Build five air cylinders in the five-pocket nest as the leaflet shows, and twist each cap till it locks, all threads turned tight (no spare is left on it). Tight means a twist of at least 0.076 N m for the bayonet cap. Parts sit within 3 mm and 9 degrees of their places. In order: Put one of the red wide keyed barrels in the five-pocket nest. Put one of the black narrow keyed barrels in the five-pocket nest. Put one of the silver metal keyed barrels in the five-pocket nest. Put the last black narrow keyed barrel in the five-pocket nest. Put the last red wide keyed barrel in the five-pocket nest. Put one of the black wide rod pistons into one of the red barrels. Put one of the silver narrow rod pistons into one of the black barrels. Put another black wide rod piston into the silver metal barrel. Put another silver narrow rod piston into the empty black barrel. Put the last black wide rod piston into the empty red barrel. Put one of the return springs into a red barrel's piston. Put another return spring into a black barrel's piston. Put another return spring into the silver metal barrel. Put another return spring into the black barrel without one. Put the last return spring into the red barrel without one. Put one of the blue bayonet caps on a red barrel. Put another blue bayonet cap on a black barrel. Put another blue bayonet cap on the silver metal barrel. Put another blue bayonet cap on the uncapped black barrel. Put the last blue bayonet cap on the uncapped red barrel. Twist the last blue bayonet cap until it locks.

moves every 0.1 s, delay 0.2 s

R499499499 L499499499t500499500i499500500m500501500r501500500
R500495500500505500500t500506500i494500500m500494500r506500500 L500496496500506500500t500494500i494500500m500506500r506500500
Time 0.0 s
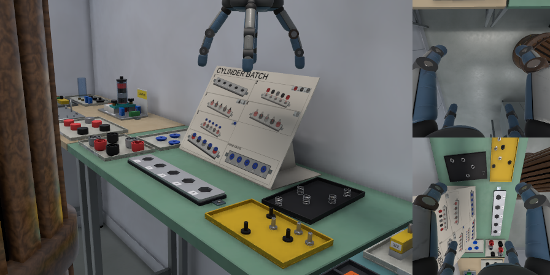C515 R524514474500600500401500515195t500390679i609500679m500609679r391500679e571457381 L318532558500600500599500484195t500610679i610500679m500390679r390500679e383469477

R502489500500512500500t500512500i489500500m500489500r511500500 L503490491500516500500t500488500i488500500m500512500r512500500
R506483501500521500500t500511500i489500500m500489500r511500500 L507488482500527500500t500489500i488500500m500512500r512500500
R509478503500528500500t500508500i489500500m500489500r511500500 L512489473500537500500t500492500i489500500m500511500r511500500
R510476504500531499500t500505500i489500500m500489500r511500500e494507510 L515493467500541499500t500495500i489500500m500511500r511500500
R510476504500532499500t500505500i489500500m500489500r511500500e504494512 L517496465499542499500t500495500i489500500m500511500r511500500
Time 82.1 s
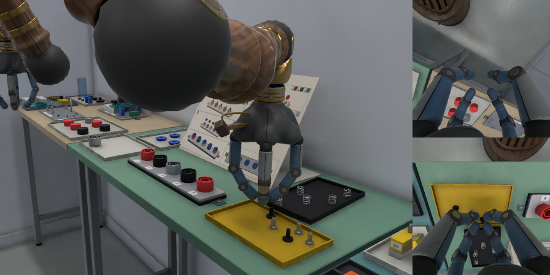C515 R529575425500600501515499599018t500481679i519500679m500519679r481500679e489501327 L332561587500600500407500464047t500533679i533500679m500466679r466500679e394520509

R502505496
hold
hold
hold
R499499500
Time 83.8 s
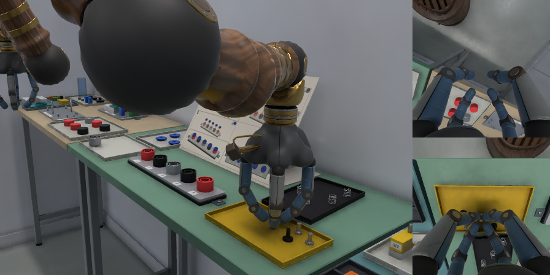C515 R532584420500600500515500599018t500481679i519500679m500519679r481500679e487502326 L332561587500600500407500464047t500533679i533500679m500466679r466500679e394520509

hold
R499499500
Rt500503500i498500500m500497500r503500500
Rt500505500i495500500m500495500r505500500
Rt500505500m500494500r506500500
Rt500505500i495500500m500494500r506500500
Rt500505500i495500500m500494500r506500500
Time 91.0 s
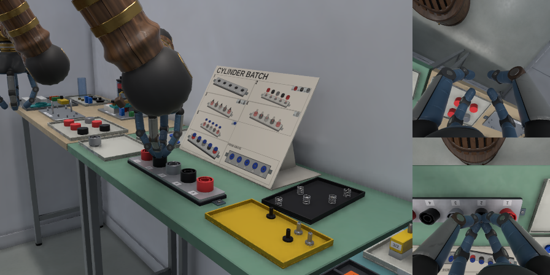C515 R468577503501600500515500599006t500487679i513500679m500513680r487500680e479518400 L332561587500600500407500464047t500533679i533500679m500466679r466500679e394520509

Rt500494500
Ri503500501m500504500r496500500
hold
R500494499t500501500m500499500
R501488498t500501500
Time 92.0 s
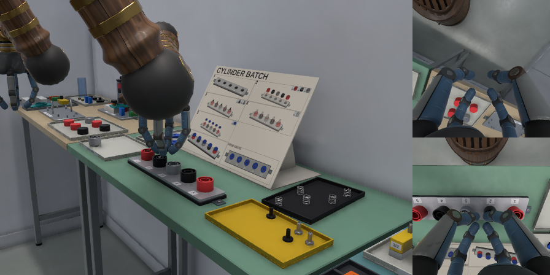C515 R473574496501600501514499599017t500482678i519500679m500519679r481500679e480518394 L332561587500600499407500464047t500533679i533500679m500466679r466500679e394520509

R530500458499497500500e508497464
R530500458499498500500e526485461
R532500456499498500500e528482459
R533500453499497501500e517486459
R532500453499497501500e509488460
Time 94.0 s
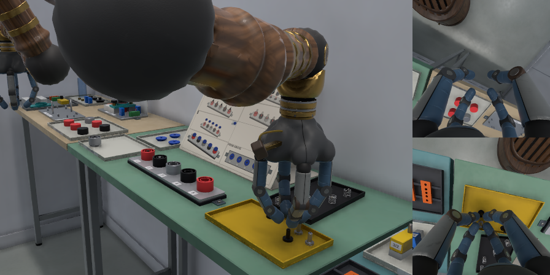C515 R537578409499600500495500600017t500482678i519500679m500518679r481500679e486498318 L332561587500600500407500464047t500533679i533500679m500466679r466500679e394520509

hold
hold
hold
hold
R499499501
R498499501
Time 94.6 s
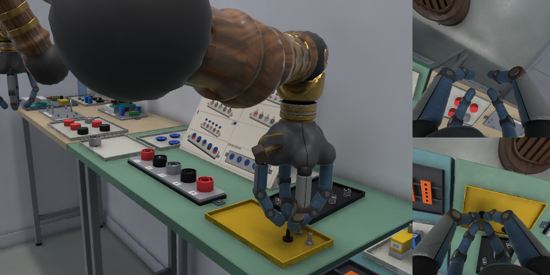C515 R537579408500600500494500600017t500482678i519500679m500518679r481500679e486498318 L332561587500600500407500464047t500533679i533500679m500466679r466500679e394520509

hold
hold
R499507500
R499513500
R499512500
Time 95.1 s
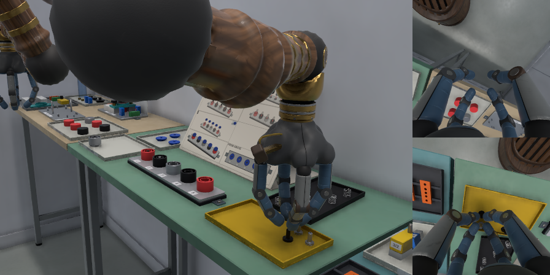C515 R537579409500600500494500600017t500482678i519500679m500518679r481500679e486498318 L332561587500600500407500464047t500533679i533500679m500466679r466500679e394520509

R499508500
hold
hold
hold
hold
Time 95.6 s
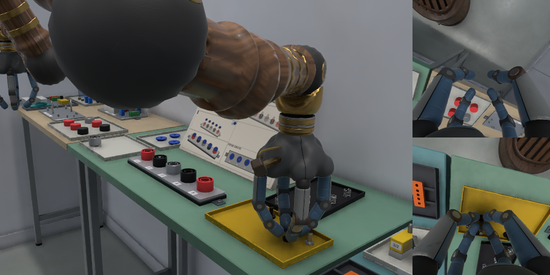C515 R537584409500600500494500600017t500482678i519500679m500518679r481500679e485499319 L332561587500600500407500464047t500533679i533500679m500466679r466500679e394520509

Rt500502500i497500500m500498500r502500500
Rt500504500i495500500m500496500r504500500
Rt500504500m500495500r504500500
Rt500504500i495500500m500495500r505500500
Rt500504500i495500500m500495500r505500500
Rt500504500i495500500m500495500r505500500
Rt500505500i494500499m500494500r505500500
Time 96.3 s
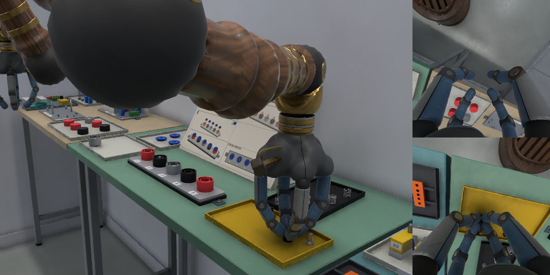C515 R537584409500600500494500600008t500486679i514500679m500514679r485500679e485499319 L332561587500600500407500464047t500533679i533500679m500466679r466500679e394520509

R499500500t500501500i497500499m500497499r502500499
Rt500512492i480500487m500481487r519500488
Rt500524482i465500472m500465472r534500473
R499499499t500531476i456500461m500456461r543501462
R499492499m501457462
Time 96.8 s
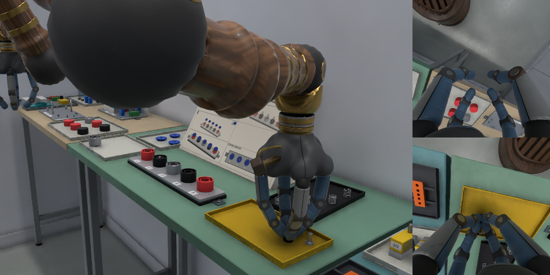C515 R537584409500600500494500600003t500488679i511500680m500511680r488499679e485499319 L332561587500600500407500464047t500533679i533500679m500466679r466500679e394520509

R498485500i458499463r542501464
R494475506500501499500
R489468514501502499500
R480474526502502498500
R471484537502502497500
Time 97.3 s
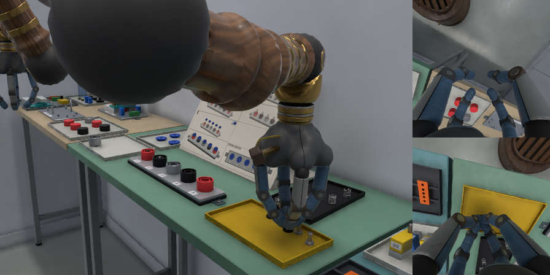C515 R536578410501600501495499600000t500490678i509501679m499510679r489500678e485498318 L332561587500600500407500464047t500533679i533500679m500466679r466500679e394520509

R466492542502503497500
R465497543503503497500
R465499544503503497500
R466499543503503496500
R466500543503503496500
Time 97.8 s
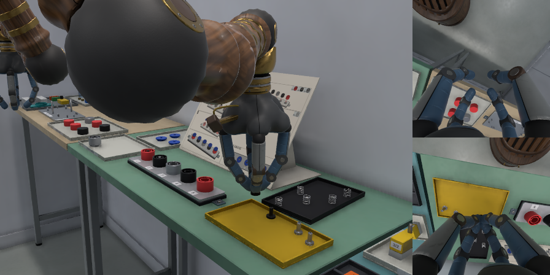C515 R521570430506600505500495600000t500490678i509501678m499510679r489500678e485504327 L332561587500600500407500464047t500533679i533500679m500466679r466500679e394520509

R466500543503503497500
R466500543503503497500
R466500542503502497500
R465499542503502497500
R466499542504503497500
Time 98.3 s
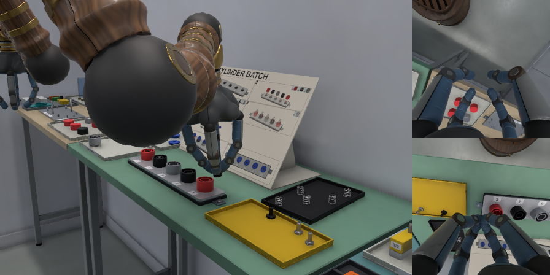C515 R503570454513599509506490599000t500490678i509501678m499510679r489500678e482514345 L332561587500600500407500464047t500533679i533500679m500466679r466500679e394520509

R466500542504503496500
R467501541504503496500
R471503536504503497500
R477505528504502497500
R485507518504502497500
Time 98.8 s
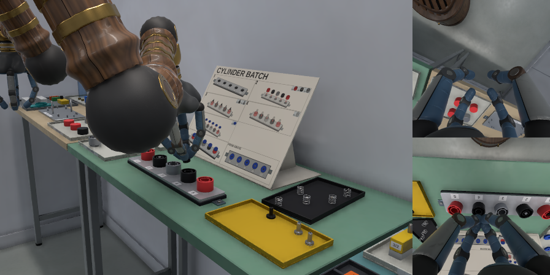C515 R484570478519597514510484598000t500490678i509501678m499510679r489500678e475523367 L332561587500600500407500464047t500533679i533500679m500466679r466500679e394520509

R492508509
R497505502502501499500
hold
R501499499
hold
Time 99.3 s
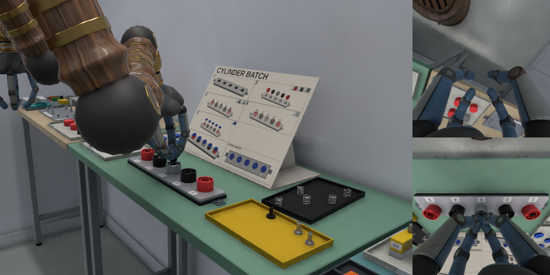C515 R477574488523596517513480597000t500490678i509501678m499510679r489500678e470526374 L332561587500600500407500464047t500533679i533500679m500466679r466500679e394520509

R499500499
R499504499500499499500
R499507499
R499505498
R499502497
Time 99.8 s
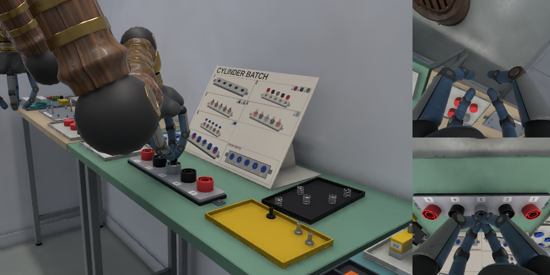C515 R477575488524596517513479597000t500490678i509501678m499510679r489500678e470526374 L332561587500600500407500464047t500533679i533500679m500466679r466500679e394520509

R498501497
R499500498500500501500
R502500500495500507500
R505500502490500513500
R505502503489500516500
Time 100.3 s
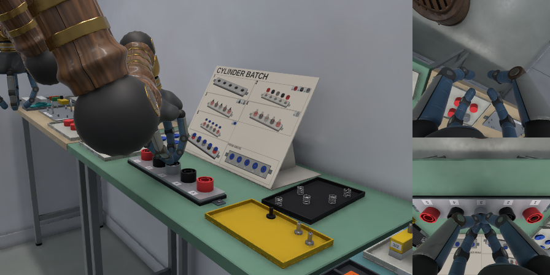C515 R476576488523596517512479597000t500490678i509501678m499510679r489500678e469526373 L332561587500600500407500464047t500533679i533500679m500466679r466500679e394520509

R505502503490500514500
R503500501495500508500
R501499499499500503500
hold
hold
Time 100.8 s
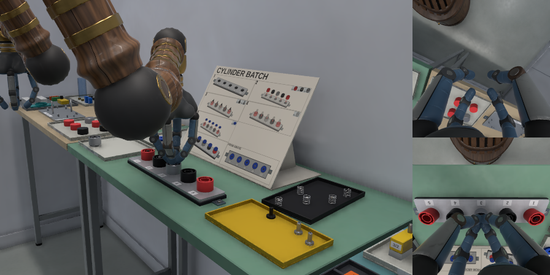C515 R478577489501600500515500599000t500490678i509501678m499510679r489500678e472524386 L332561587500600500407500464047t500533679i533500679m500466679r466500679e394520509

hold
hold
hold
R500500498
hold
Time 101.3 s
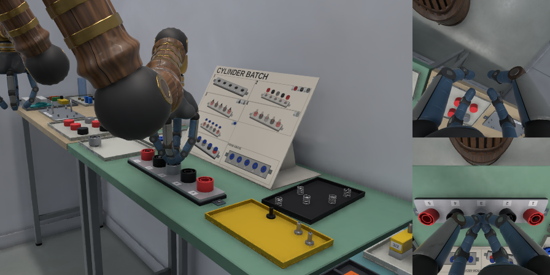C515 R478577489500600500515500599000t500490678i509501678m499510679r489500678e473524386 L332561587500600500407500464047t500533679i533500679m500466679r466500679e394520509

R500499498
hold
hold
Rt500524483i465498472m501464471r535500473
Rt500510494i485499491m501485491r515500491
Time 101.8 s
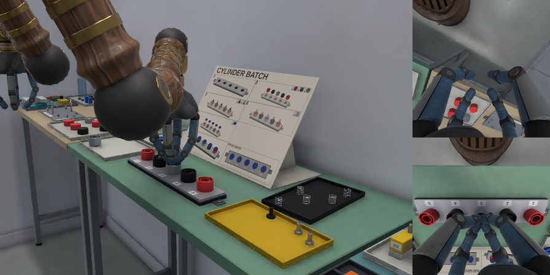C515 R478577489500600500515500599000t500490678i509501678m499510679r489500678e472524386 L332561587500600500407500464047t500533679i533500679m500466679r466500679e394520509

Rt500499500i501500500m500501500r499500500
R500499498t500499500m500501500
Rt500499499i501500499m500501499r499500499
Rt500499499i501500499m500501499r499500499
Rt500496499i505500499m500505499r496500499
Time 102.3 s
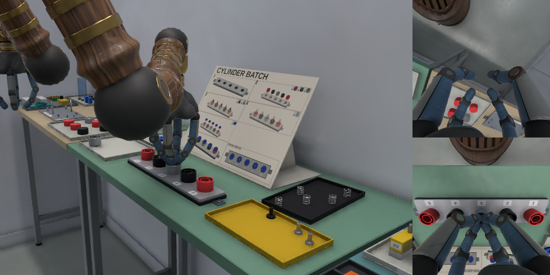C515 R478577489500600500515500599005t500488679i512501679m500512679r487500679e472524386 L332561587500600500407500464047t500533679i533500679m500466679r466500679e394520509

Rt500493500i508500500m500507500r494500500
Rt500495501
Ri503500501m500503501r497500501
R500499499
R500494499
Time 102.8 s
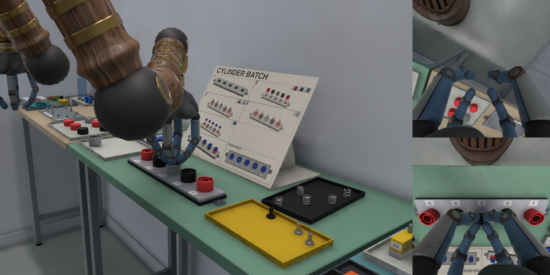C515 R478577489500600500515500599018t500481678i519501678m500518678r482500678e472524386 L332561587500600500407500464047t500533679i533500679m500466679r466500679e394520509

R501488497
R509490487
R519496474
R526500465
R530500461e499501470
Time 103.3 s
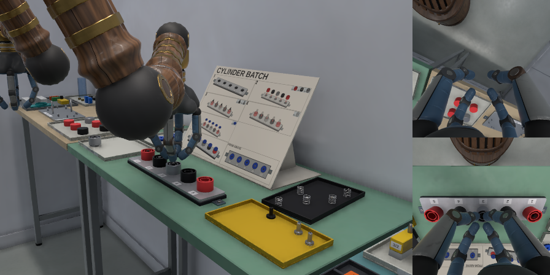C515 R480574487500600500515499599019t500481679i519501679m500519679r481500679e473524384 L332561587500600500407500464047t500533679i533500679m500466679r466500679e394520509

R531500459e502498470
R532500459e503497471
R532500460e504496472
R532500460e506494472
R532500459
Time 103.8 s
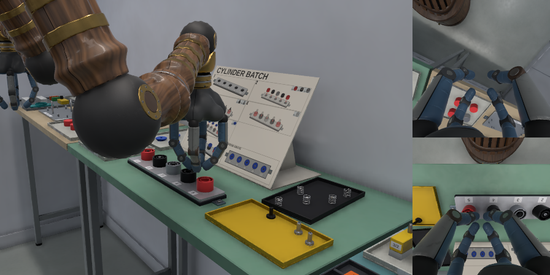C515 R496574466500600501515499599019t500481679i519501679m500519679r481500679e471525366 L332561587500600500407500464047t500533679i533500679m500466679r466500679e394520509

R531499459
R531499460
R532499460
R531500460
R531500460
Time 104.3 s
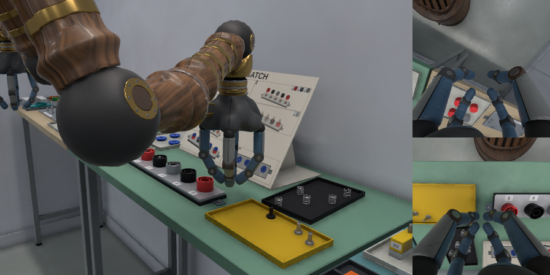C515 R514574445500600501515499599019t500481679i519501679m500519679r481500679e472521350 L332561587500600500407500464047t500533679i533500679m500466679r466500679e394520509

R531500460
R531499460
R531500460
R531501461
R526504466
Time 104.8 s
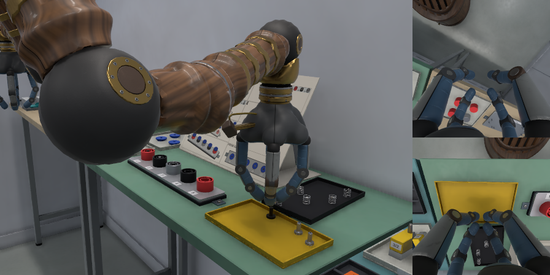C515 R532574423500600501515499599019t500481679i519501679m500519679r481500679e474515336 L332561587500600500407500464047t500533679i533500679m500466679r466500679e394520509

R521507473
R513509482
R506509491
R501506497
hold
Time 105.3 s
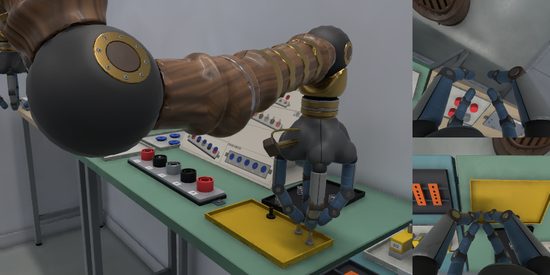C515 R546578406500600501515499599019t500481679i519501679m500519679r481500679e475511329 L332561587500600500407500464047t500533679i533500679m500466679r466500679e394520509

hold
hold
hold
hold
R498499501
hold
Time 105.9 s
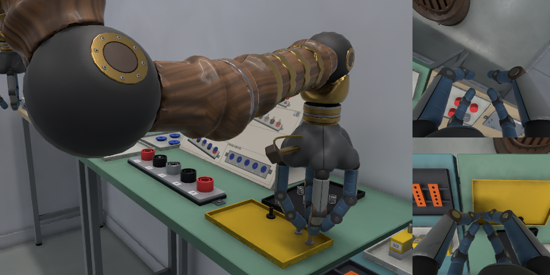C515 R546579405500600500515500599019t500481679i519501679m500519679r481500679e475512329 L332561587500600500407500464047t500533679i533500679m500466679r466500679e394520509

hold
hold
Re506495497
Re514487491
Re519481487
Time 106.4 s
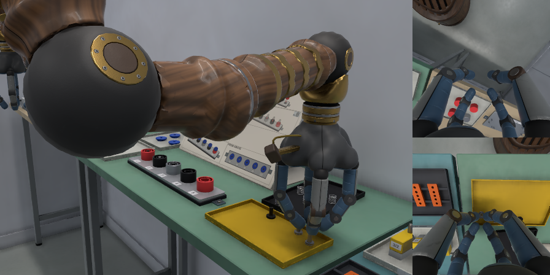C515 R546579406500600501515499599019t500481679i519501679m500519679r481500679e475512329 L332561587500600500407500464047t500533679i533500679m500466679r466500679e394520509

R499499499500500500500e520479487
Re520478488
Re520477489
Re520476490
Re520476491
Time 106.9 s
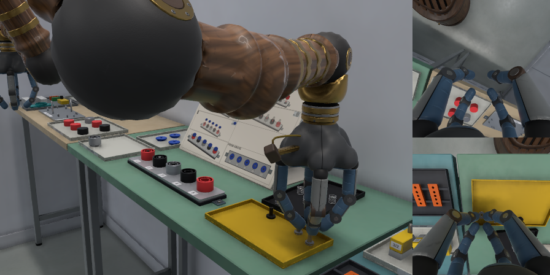C515 R546579406500600500515500599019t500481679i519501679m500519679r481500679e484502322 L332561587500600500407500464047t500533679i533500679m500466679r466500679e394520509

Re521476493
Re521475494
Re520475496
Re520474498
Re520474499
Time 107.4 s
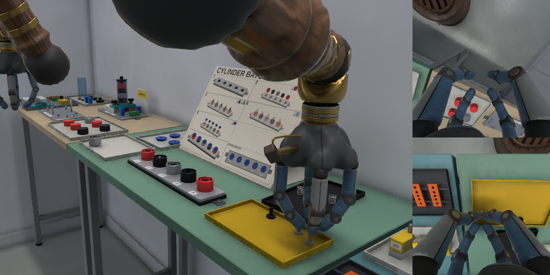C515 R546579406501600500515500599019t500481679i519501679m500519679r481500679e495488317 L332561587500600500407500464047t500533679i533500679m500466679r466500679e394520509

Re520474500
Re518476502
hold
hold
hold
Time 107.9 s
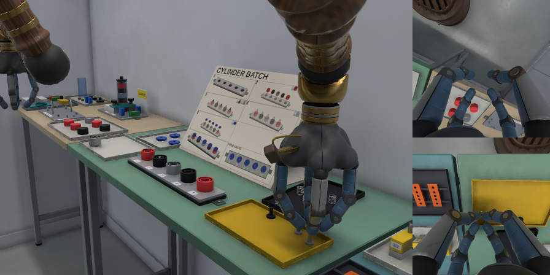C515 R546579406500600500515500599019t500481679i519501679m500519679r481500679e505474316 L332561587500600500407500464047t500533679i533500679m500466679r466500679e394520509

R499500499
R499506500
R499511500
R499511500500501500500
R499507500e503502505
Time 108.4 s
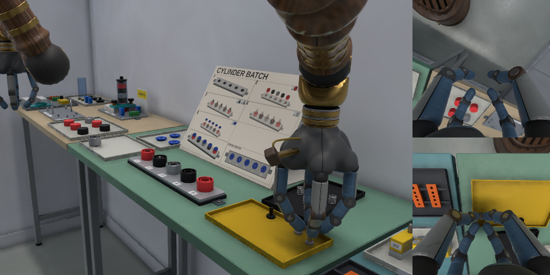C515 R546581406500600500515500599019t500481679i519501679m500519679r481500679e505474316 L332561587500600500407500464047t500533679i533500679m500466679r466500679e394520509

R499503500
hold
hold
Rt500503500i497499500m500497500r503500500
Rt500505500i495499500m500495500r505500500
Rt500505500i494500500m500494500
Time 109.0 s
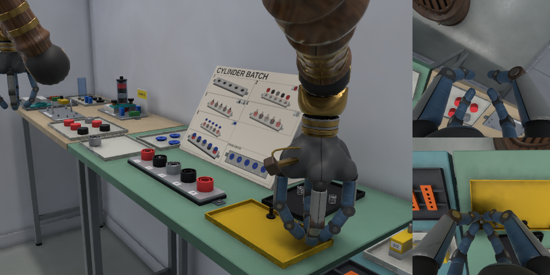C515 R546584406500600500516500599019t500481679i519500679m500519679r481500679e505475317 L332561587500600500407500464047t500533679i533500679m500466679r466500679e394520509

Rt500505500i494500500m500494500r505500500
Rt500505500i494500500m500494500r505500500
Rt500505500i494500499m500494499r505500500
Rt500500499i497500499m500498499r506500500
Rt500507496i488500493m500488493r511500494
